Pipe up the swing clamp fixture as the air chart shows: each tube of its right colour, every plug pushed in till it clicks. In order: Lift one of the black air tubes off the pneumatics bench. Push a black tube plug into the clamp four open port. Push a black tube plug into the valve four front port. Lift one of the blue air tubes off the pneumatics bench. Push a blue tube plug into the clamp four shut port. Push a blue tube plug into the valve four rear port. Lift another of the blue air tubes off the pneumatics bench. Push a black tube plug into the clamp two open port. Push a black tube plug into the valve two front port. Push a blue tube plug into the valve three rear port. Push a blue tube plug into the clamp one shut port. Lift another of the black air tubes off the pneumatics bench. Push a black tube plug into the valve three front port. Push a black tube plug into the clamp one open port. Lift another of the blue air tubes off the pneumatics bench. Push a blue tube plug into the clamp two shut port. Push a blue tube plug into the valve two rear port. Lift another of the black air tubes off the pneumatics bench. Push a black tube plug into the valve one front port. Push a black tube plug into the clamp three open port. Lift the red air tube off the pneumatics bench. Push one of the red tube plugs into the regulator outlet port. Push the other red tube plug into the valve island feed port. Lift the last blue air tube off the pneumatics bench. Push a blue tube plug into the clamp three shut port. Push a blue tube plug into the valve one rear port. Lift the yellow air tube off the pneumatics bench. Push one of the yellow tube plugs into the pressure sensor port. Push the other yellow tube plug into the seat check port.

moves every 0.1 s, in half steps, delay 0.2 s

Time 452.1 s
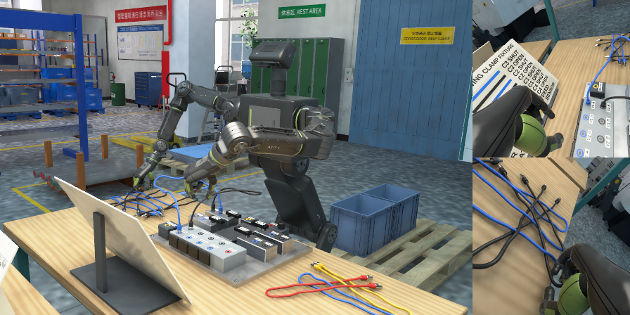C513 R396654724500600500429500430011t517528606i517565608m506543574r490540566l479539560e442543772 L477595543503595531600500490015t515474624i515432626m506457574r490460566l479461560e561560564

Ri500501500
hold
hold
hold
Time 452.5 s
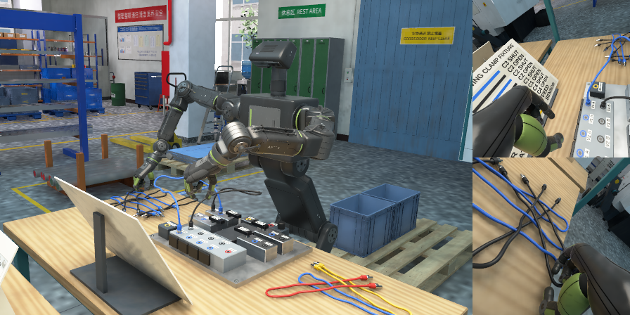C513 R396654724500600500429500430012t517528607i517566608m506543574r490540566l479539560e442543772 L477595543503595531600500490015t515474624i515432626m506457574r490460566l479461560e561560564

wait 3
R502498501
Ri500499500
R502500501
hold
hold
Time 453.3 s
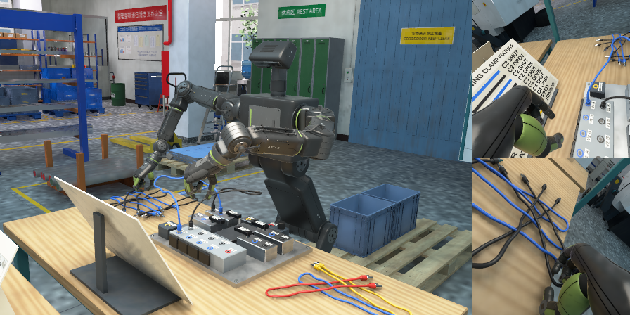C513 R396654724500600500429500430012t517528607i517566608m506543574r490540566l479539560e442543772 L477595543503595531600500490015t515474624i515432626m506457574r490460566l479461560e561560564

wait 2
Rt500501500i500499500
R502500501t500505500i500495500
hold
Ri500495500
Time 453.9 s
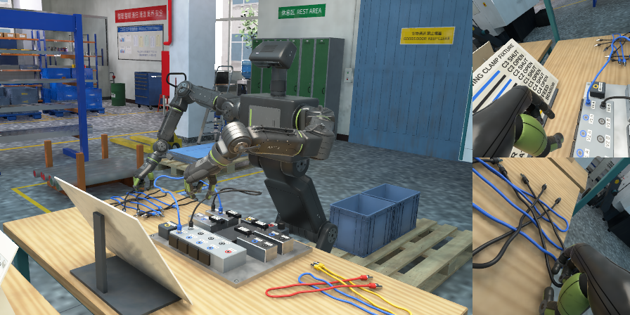C513 R396654724500600500429500430010t517529607i517565608m506543574r490540566l479539560e442543772 L477595543503595531600500490015t515474624i515432626m506457574r490460566l479461560e561560564

Ri501495500
Rt501501500i501495500
Rt501497500i501495500
Rt500497500i500495500
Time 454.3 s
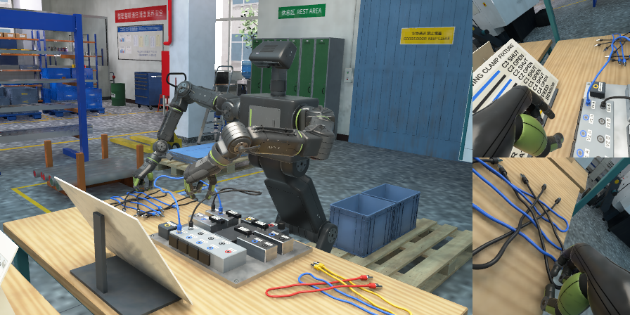C513 R396654724500600500429500430004t518533607i519559608m506543574r490540566l479539560e442543772 L477595543503595531600500490015t515474624i515432626m506457574r490460566l479461560e561560564

R503498503i500495500
Ri501495500
Ri501495500
Ri501495499
